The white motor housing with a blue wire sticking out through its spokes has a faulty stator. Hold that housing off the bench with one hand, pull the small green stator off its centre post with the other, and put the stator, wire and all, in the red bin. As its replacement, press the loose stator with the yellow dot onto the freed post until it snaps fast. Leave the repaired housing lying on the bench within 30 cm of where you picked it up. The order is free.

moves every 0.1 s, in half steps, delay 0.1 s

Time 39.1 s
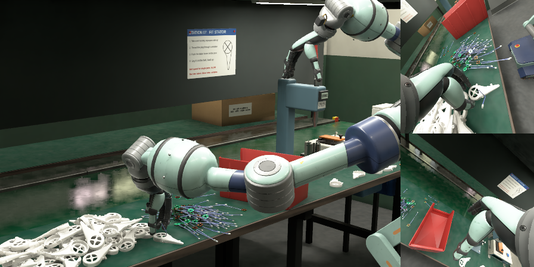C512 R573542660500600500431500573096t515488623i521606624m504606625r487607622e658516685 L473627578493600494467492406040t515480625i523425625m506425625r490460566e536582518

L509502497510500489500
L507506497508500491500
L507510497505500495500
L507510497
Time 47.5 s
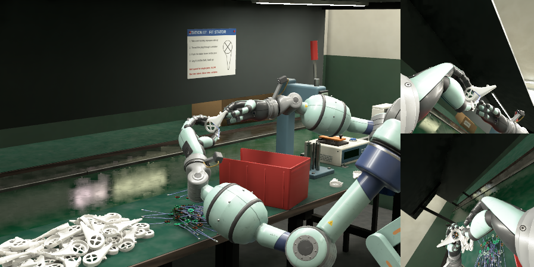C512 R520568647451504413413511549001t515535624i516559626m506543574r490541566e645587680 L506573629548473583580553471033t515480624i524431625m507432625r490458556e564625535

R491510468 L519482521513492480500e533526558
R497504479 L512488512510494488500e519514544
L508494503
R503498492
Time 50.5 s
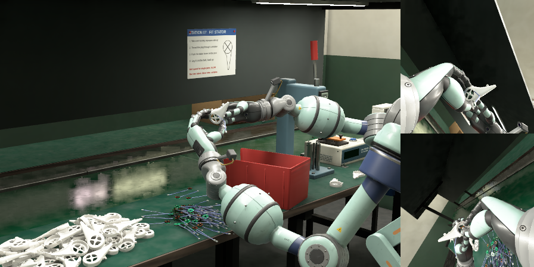C512 R515566639451504413413511549001t515535625i516559626m506543574r490541566e640585676 L508570633542462583586546478033t515480624i524431625m506432625r489457556e570629541

R499494492
R497498491
R498500489e488494488
R499500492e489490492
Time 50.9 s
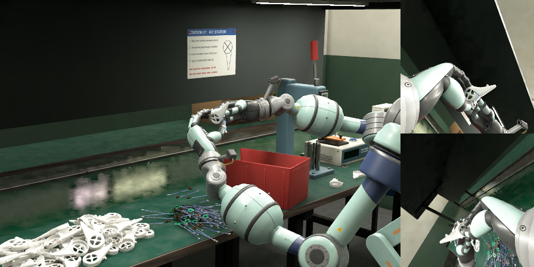C512 R513566638451504413413511549001t515535625i516559626m506543574r490541566e638583675 L508570633542462583586546478033t515480624i524431625m506432625r489457556e570629541

R501498494e489492492
R501498494e489496490
R501498494e489496490 Lt501482496i498510497m501507498
R501498492e489496490
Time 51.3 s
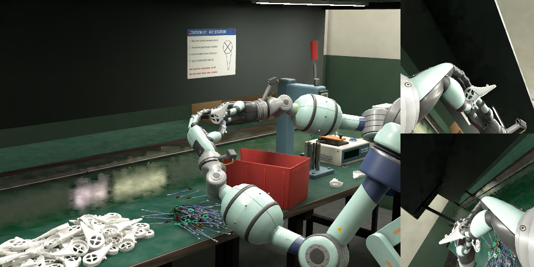C512 R512566637451504413413511549001t515536625i516559626m506543574r490541566e638580676 L508570633541462583586546478033t515480624i524431625m506432625r489457556e570629541

R501498492e488498488
Re490500488
R507496495e492514485
Re492516485
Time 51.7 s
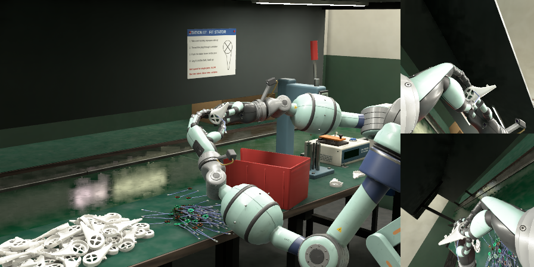C512 R512567637451504413413511549000t515535625i516557625m506543574r490541566e638579676 L508570633541462583586546478033t514480624i523431625m507432625r489457556e570629541

hold
Ri500502500
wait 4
Ri499502501
Ri499503501
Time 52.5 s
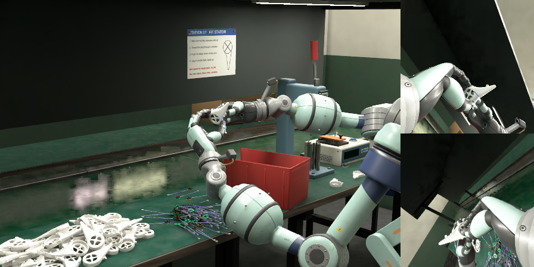C512 R512567637451504413413511549000t515536625i516558625m506543574r490541566e638579676 L508570633541462583586546478033t514480624i523431625m507432625r489457556e570629541

hold
hold
R505498495
R505500495t500499500
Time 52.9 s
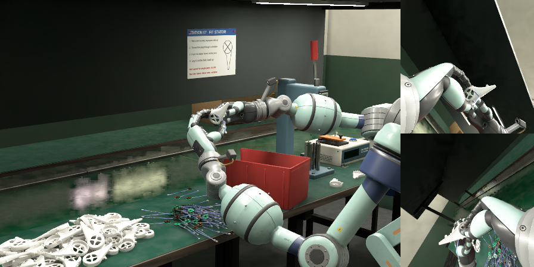C512 R512567637451504413413511549000t515536624i516558625m506543574r490541566e638580676 L508570633541462583586546478033t514480624i523431625m507432625r489457556e570629541

R505500493
R506500491
hold
R505498493500500500500i499503500
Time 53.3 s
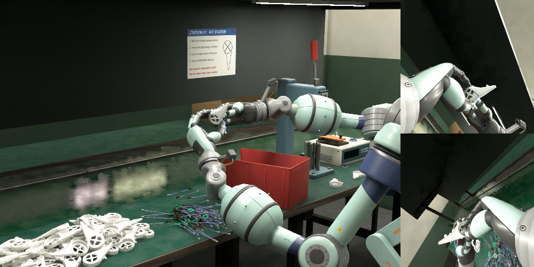C512 R512567637451504413413511549000t516536624i516558625m506543574r490541566e638580676 L508570633541462583586546478033t514480624i523431625m507432625r489457556e570629541

Rt499498500
hold
Ri499504501 Lt503479495m499509497
Rt499500500i500502500 Lt503477495i499511498m499510497
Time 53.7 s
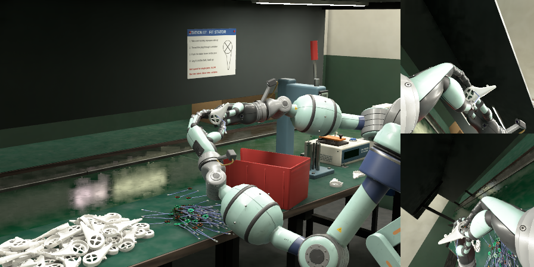C512 R512567637451504413413511549000t516536624i516558625m506543574r490541566e638580676 L508570633541462583586546478033t514480624i523431625m507432625r489457556e570629541

Rt500506498i501495498m500500499r500500499 Li499512497
Rt501513496i502488496m500500497r500500497 Lt503477494m500510497
Rt501519493i503483493
Rt501519492i503482492m500500497r500500497
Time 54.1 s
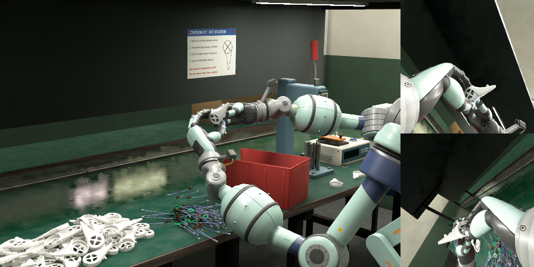C512 R512567636452504413413511549000t516539623i517555624m506544572r490541564e638580676 L508570633542462583586546478033t514479624i524431625m506432625r489457556e570629541

Rt501517493i503484493m500500497r500500497
Ri502483492m500500497
Rt501524488i501478488m500500497r500500497
Rt501525488i501477488m500500497r500501497
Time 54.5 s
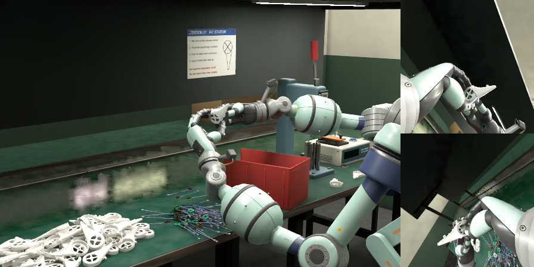C512 R512568637452504413413511549000t517540623i521554624m506544569r490541561e638580676 L508570633542462583586546478033t513479624i524431625m506432626r489457556e570629541

Ri501476487m500500497
Rm500500497r500501497
Rm500500497r500501498
hold
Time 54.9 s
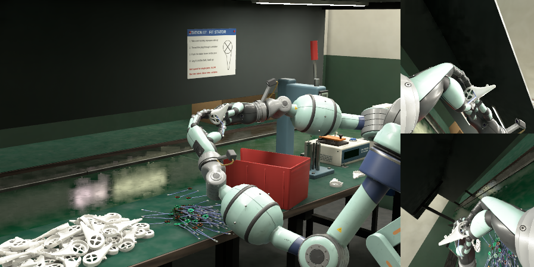C512 R512567637451504413413511549000t514540623i517554624m506544565r490542557e638580676 L508570633542462583586546478033t514479624i524431625m506432625r489457556e570630541

hold
R507496497t504524488i504478488m500501499r500501499 Lt504477495m500511496
R508496499
Rt504523489i504478489
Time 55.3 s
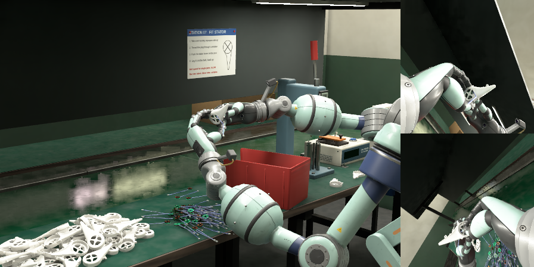C512 R512567637452504413413511548000t515540623i517554624m506544563r490543556e638580676 L508570633542462583586546478033t514480624i524431625m506432625r489457556e570630541

R506496499t503520491i503481491
Rt504522489i504479489
hold
Rt502515494i502486494m500501499
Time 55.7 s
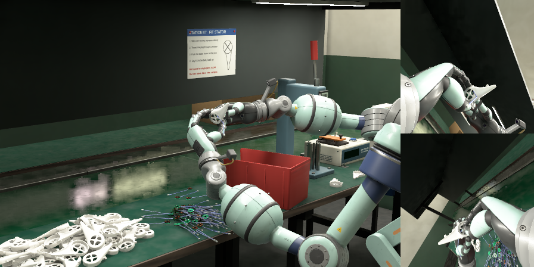C512 R512567637452504413413511548000t515540623i517554624m506545563r490543555e638580676 L508570633542462583586546478033t515480624i524432625m506432625r489457556e570629541

R506496499t502513495i502488495
R508494501t501511496i501490496
Rt500509497i499492497
R510494502t501512496i501489496
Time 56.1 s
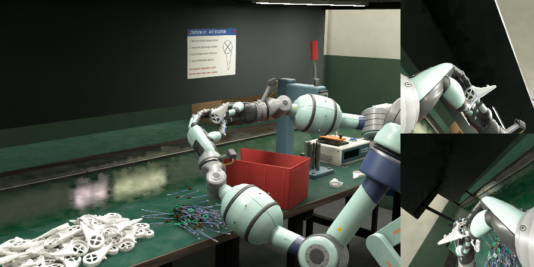C512 R512567637452504413413511548000t515539623i517554624m506546562r490543555e638580676 L508570633542462583586546478033t515480624i524431625m507432625r489457556e570629541

Rt502515494i502487494
Rt501511496i501491496
Rt502511496i502490496m500499501
Rt500497502i499503502m500498512r500497511
Rt500499502i500502502
